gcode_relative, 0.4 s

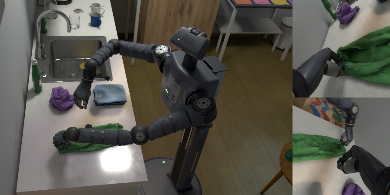R 535 -181 131, 0 1 -100, 70 72 1, 0, tips 15 39 125, 21 52 126, 4 55 125, -13 52 122, -27 54 110. L 682 -31 25, -1 0 -100, -28 96 0, 0, tips 17 -45 121, 21 -59 125, 4 -57 124, -12 -54 122, -27 -56 109. Base. Camera 917 1126 1434, -37 -65 -66, -91 41 11

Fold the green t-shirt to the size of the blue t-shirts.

T1 G91 G1 X-0.6 Y0.6 Z-0.1
T1 M100 (thumb) 1.0 7.0 -2.8
T1 M100 (index) -0.8 -4.7 -1.8
T1 M100 (middle) 0.0 -1.4 -0.9
T2 G91 G1 X0.3 Y1.0 Z-1.0
T2 M100 (thumb) -1.8 17.9 6.9
T2 M100 (index) -0.1 -9.8 3.3
T2 M100 (middle) 0.5 -6.3 1.1
T2 M100 (ring) 0.0 -6.1 0.0
T2 M100 (little) -0.1 -6.0 0.0
